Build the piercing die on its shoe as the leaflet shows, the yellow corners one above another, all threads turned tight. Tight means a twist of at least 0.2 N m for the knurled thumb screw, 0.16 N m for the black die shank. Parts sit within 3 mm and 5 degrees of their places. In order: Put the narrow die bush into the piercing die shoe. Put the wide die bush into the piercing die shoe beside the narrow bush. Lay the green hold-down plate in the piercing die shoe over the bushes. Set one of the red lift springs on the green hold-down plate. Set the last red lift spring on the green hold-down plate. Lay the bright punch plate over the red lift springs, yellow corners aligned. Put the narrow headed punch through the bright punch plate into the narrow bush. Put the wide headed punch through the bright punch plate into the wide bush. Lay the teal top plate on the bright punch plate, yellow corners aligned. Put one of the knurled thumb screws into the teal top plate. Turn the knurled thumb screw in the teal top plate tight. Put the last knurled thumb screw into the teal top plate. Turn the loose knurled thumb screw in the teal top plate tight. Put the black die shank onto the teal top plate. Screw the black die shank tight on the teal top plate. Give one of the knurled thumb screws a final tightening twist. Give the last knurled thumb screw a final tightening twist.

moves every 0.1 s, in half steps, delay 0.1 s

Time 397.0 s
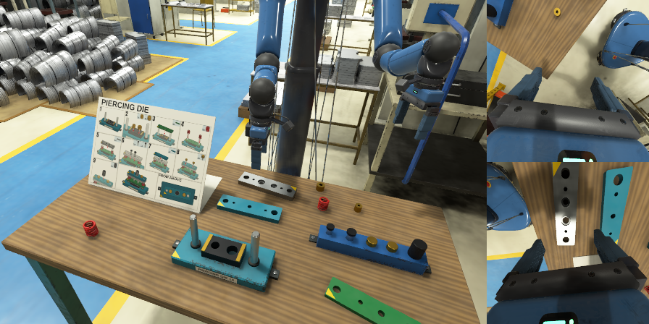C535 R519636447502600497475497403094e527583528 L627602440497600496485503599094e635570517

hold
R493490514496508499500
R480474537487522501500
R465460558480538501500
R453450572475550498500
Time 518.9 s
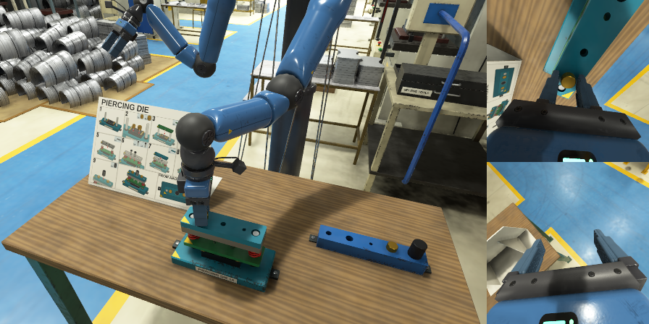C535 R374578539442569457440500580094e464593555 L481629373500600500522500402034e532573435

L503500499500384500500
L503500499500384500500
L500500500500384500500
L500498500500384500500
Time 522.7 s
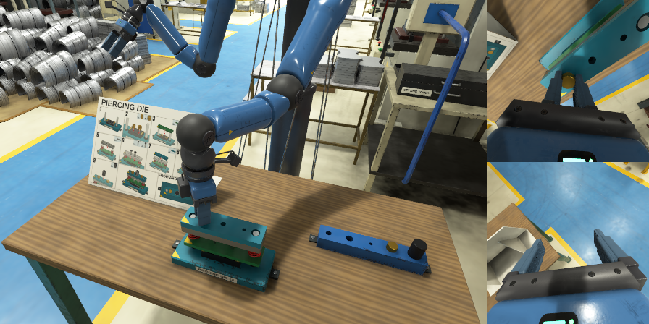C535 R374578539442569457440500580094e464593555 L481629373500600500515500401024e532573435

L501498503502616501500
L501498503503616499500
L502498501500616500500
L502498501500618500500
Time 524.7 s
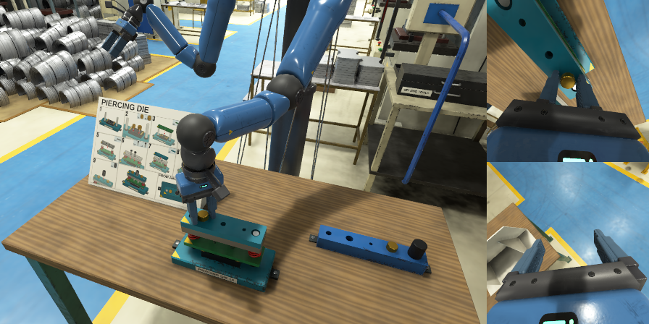C535 R374578539442569457440500580094e464593555 L481629374500600500421500438034e532573435

L498500499500384500500
L500500500500384500500
L500498500500386500500
L500500500500386500500
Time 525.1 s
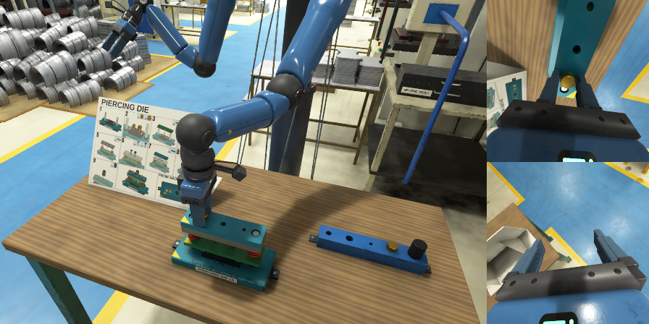C535 R374578539442569457440500580094e464593555 L481629373500600500498500400034e532573435

L501500498500386500500
L501500498500386500500
L503498499500386500500
L502498501500386500500
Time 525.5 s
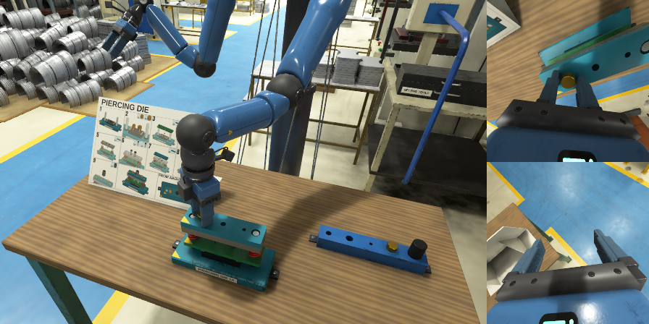C535 R374578539442569457440500580094e464593555 L481629373500600500576500435034e532573435

L502500501500384500500
L500500500498384499500
L501500498498386499500
L502500501500386500500
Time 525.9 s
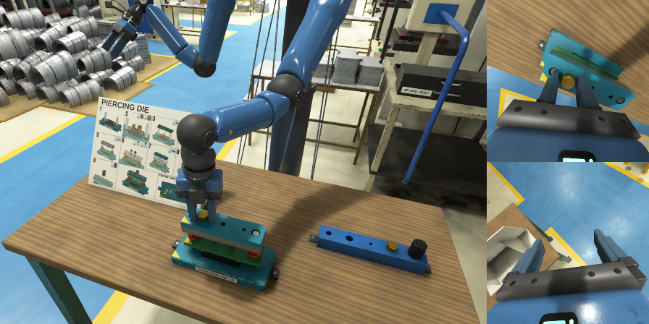C535 R374578539442569457440500580094e464593555 L481629373501600500598499517034e532573435

L502500501500384500500
L502498501500384500500
L502498501500386500500
L502500501500412500465
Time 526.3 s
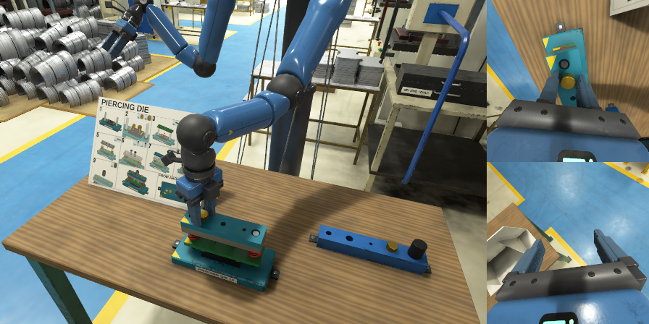C535 R374578539442569457440500580094e464593555 L482629373500600500549499587034e532573435

L500500500498458499500
hold
hold
hold
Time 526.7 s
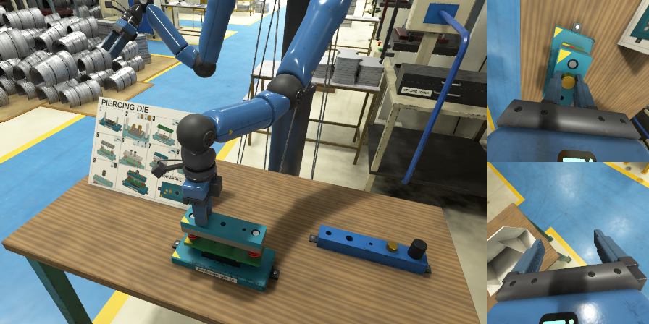C535 R374578539442569457440500580094e464593555 L482629373501600500521500598024e532573435

hold
L500498500500526500500
L500498500502570501500
L500500500502600501500
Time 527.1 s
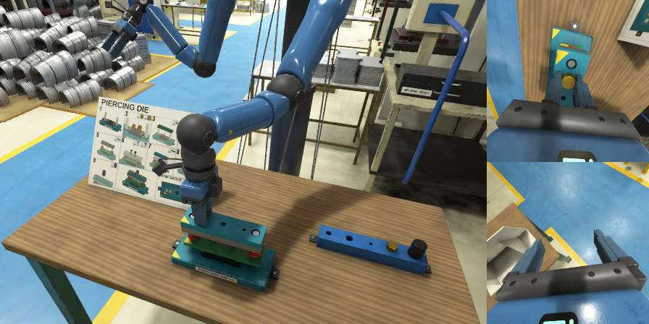C535 R374578539442569457440500580094e464593555 L482629373501600500545500589024e532573435

L500498500502608501500
L500498500502610501500
L499498502502612501500
L499498502502610501500
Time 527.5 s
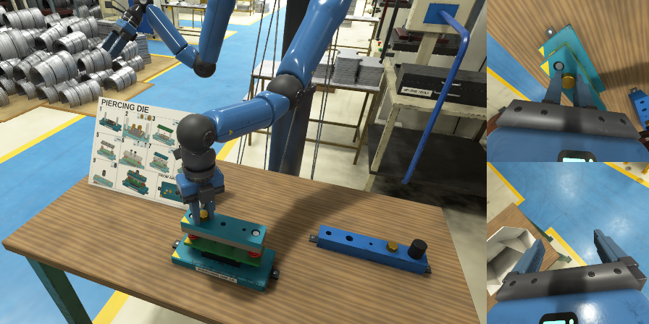C535 R374578539442569457440500580094e464593555 L481629373501600500597500525024e532573435

L499498502502610501500
L499498502502610501500
L499500502503610499500
L499500502501610498500
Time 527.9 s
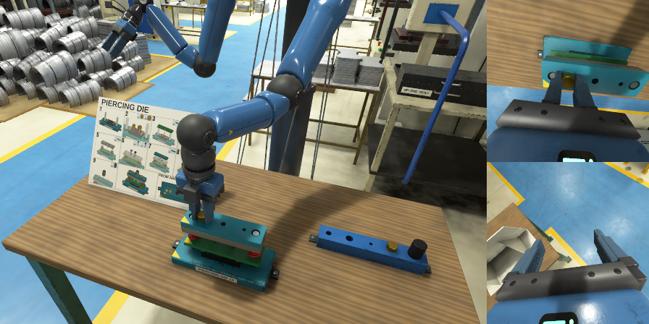C535 R374578539442569457440500580094e464593555 L481629373500600500583500444024e532573435

L499500502500610500500
L499500502502610501500
L501500503501610498500
L501500503500610500500
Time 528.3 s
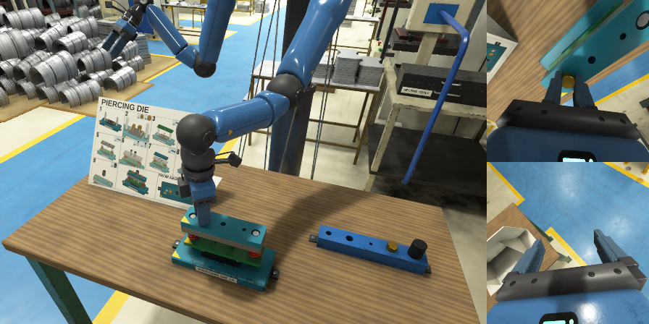C535 R374578539442569457440500580094e464593555 L481629373500600500514500401024e532573435

L501500503503612499500
L502500501503612499500
L502500501500610500500
L502500501500606500500
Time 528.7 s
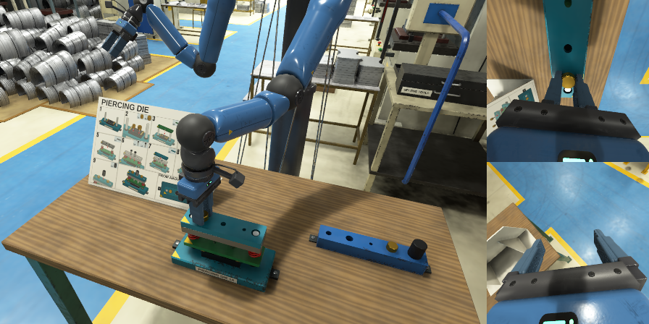C535 R374578539442569457440500580094e464593555 L481629374500600500434500425024e532573435

L502500501501600498500
L502500501501592498500
L502500501501584498500
L502500501501574498500
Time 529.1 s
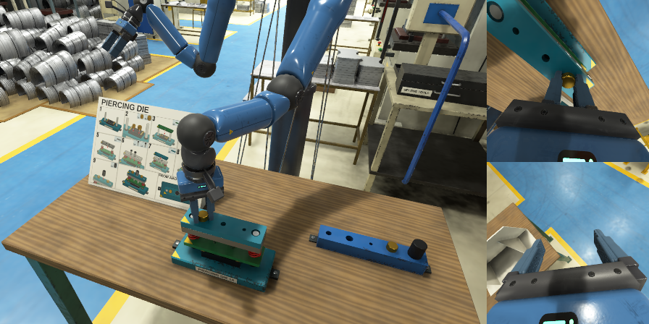C535 R374578539442569457440500580094e464593555 L481629374500600500401500485025e532573435

L500500500500566500500
L500500500500554500500
L500500500500542500500
L500500500500532500500
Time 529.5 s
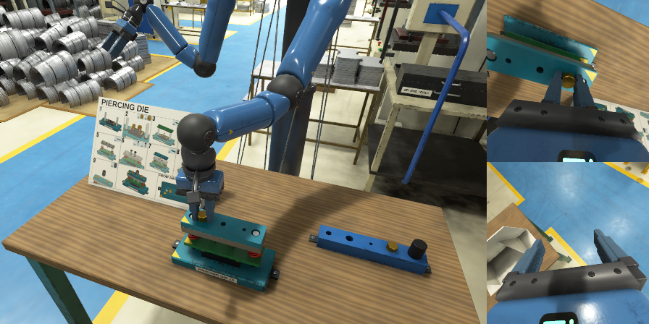C535 R374578539442569457440500580094e464593555 L481629374500600500403500525025e532574435

L500500500500524500500
L500500500500514500500
hold
hold
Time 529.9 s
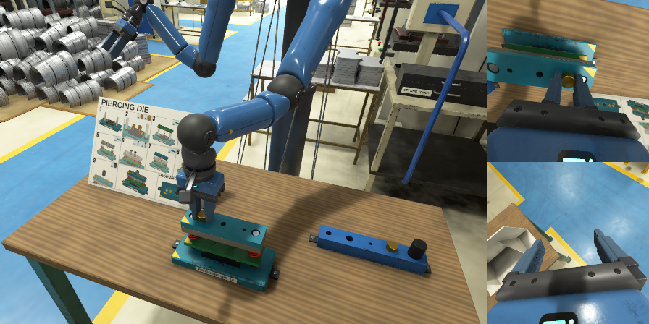C535 R374578539442569457440500580094e464593555 L482629374500600500406500535024e532574435

L500500500500508500500
L500500500500514500500
L500500500500510500500
hold
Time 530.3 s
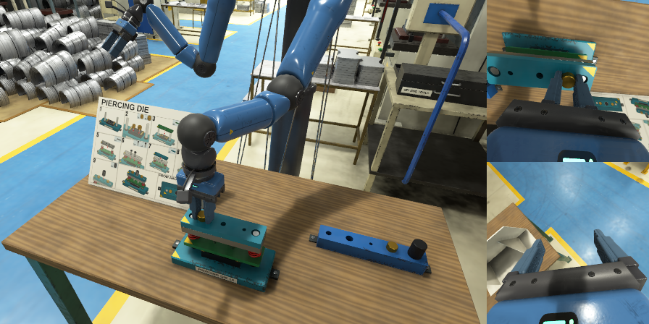C535 R374578539442569457440500580094e464593555 L482629374500600500409500541024e532574435

hold
L500500500500510500500
L500500500500516500500
hold
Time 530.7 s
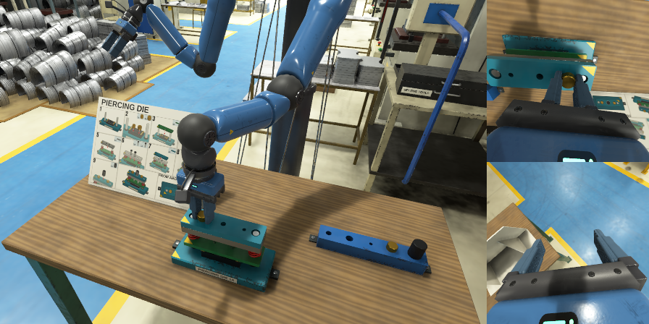C535 R374578539442569457440500580094e464593555 L482629374500600500411500545024e532574435

hold
L500500500501504498513
hold
hold
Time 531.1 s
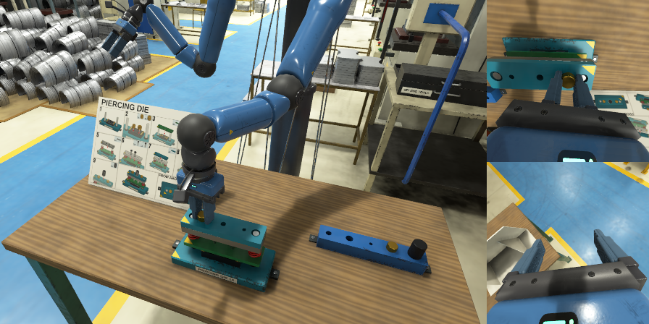C535 R374578539442569457440500580094e464593555 L482629374500600500411500546024e532573435

L500500500500502500500
hold
hold
L503496499
L517476500500492500500
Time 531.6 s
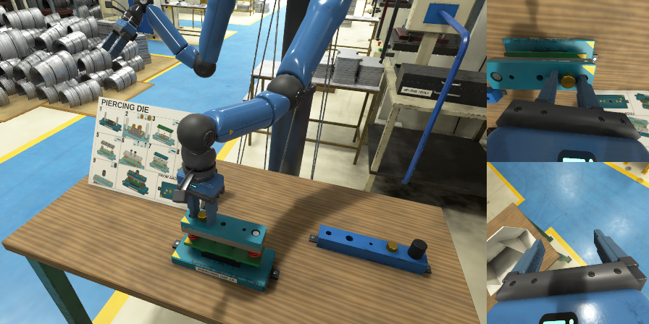C535 R374578539442569457440500580094e464593555 L482629374500600500412500547037e532574435

L539458500500482500500
L579468498500464500500
L615484494500448500503
L629496496501440498500
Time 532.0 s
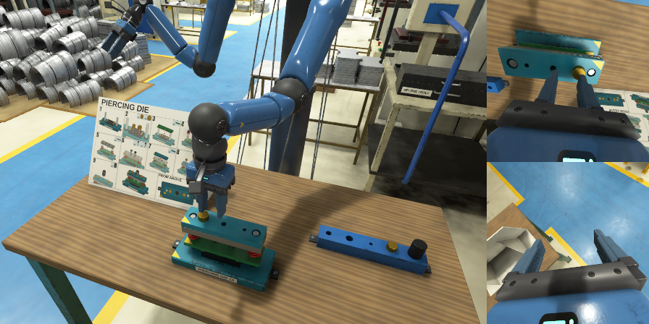C535 R373578539442570457440500580094e464593555 L494623373500600500404500528037e541580438

L630500497501438498504
L626504496501440498500
L624508495501440498500
L626512496501440498500
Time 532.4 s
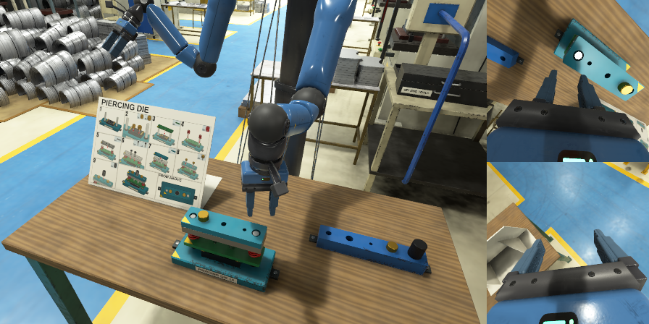C535 R374577539442569457440500580094e464593555 L522623372500600500402500482041e555586443

L625516498501440498500
L626520496500440500500
L624524495498442499500
L624528495499442497500
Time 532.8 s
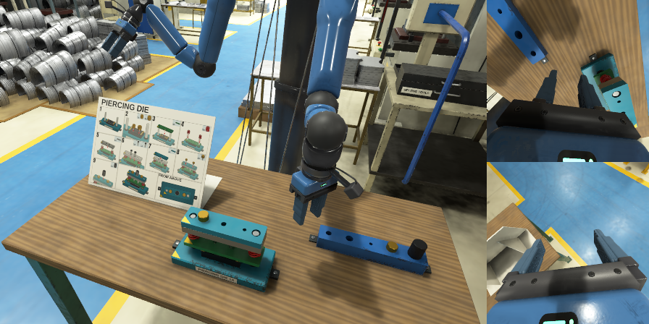C535 R374578539442569457440500580094e464593555 L550627372499600500420500440041e565589448

L622532496501442498500
L620534495501444498500
L620536495499444497500
L619536496498444499500
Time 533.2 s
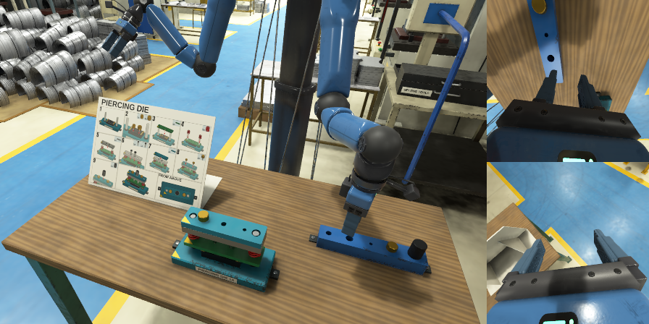C535 R374578539442569457440500580094e464593555 L578634371500600501454501411041e573590449

L613536495500446500500
L593530495501456498500
L567520497499470497500
L533510498498484499500
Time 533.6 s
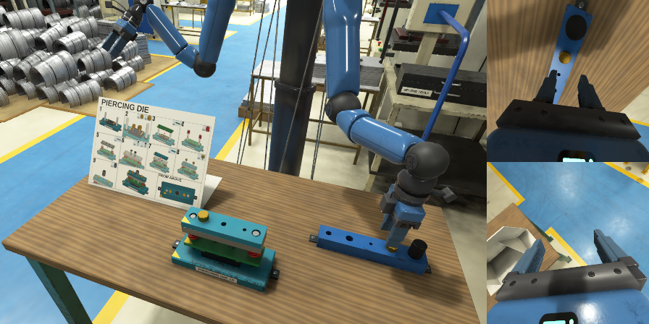C535 R374577539442569457440500580094e464593555 L600641370500600501490501401041e580588447

L508502498
hold
hold
hold
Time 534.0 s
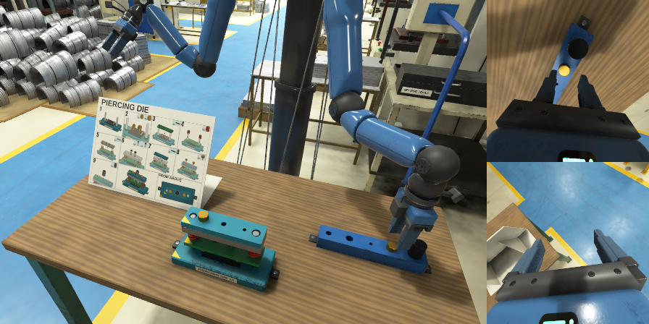C535 R374578539442569457440500580094e464593555 L603642370500600500494500400041e580588447

hold
L501524506500498500497
L500548510500496500496
L499550509
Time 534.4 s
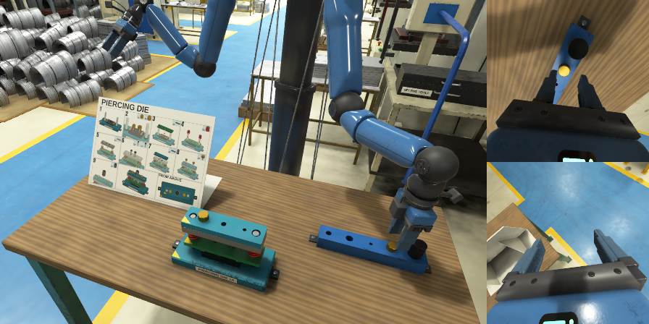C535 R374578539442569457440500580094e464593555 L603646371500600500495500400041e580589448

L499540504
L501524503
hold
hold
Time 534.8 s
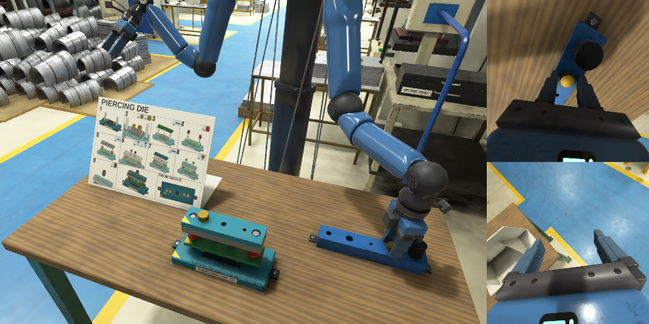C535 R374578539442569457440500580094e464593555 L603653372500600500496500400037e580589448

L500498500500500500462
hold
hold
hold
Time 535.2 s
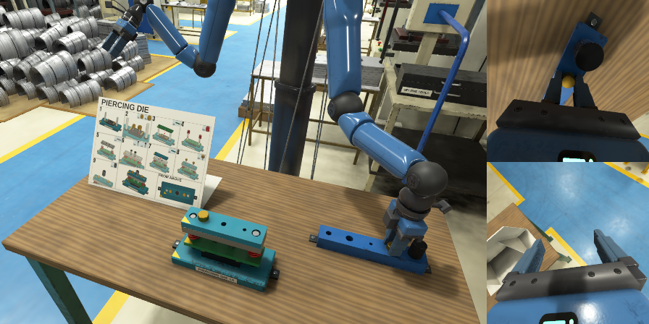C535 R374578539442569457440500580094e464593555 L603653372500600500496500400024e580589448

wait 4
L498498499
hold
hold
L498470499
L496444499498498499500
L478436497498482499500
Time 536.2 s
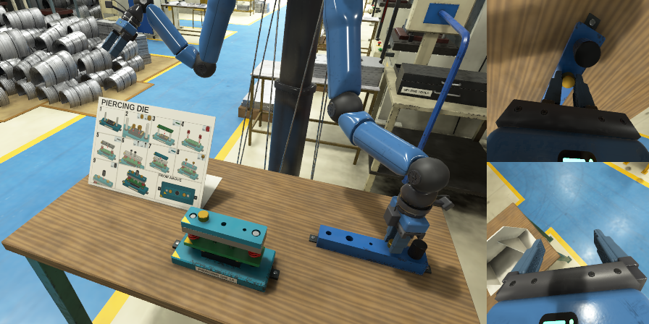C535 R374577539442569457440500580094e464593555 L602647372501600500496500400024e580589449

L455438496500462500500
L432448497502442501500
L416460496500428500500
L407466495500422500500
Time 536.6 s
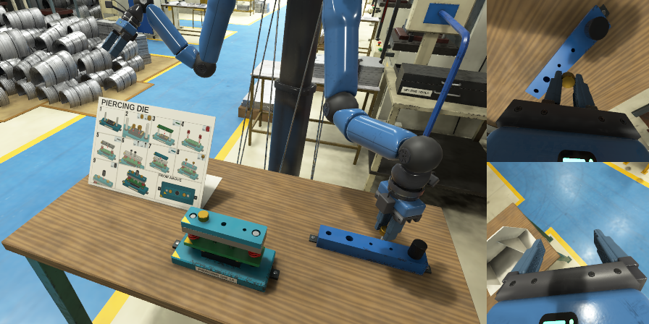C535 R374578539442569457440500580094e464593555 L588636371501600500537499407024e575590449

L404468495500418500500
L404468495499416502500
L404468492499416502500
L404470492501416503500
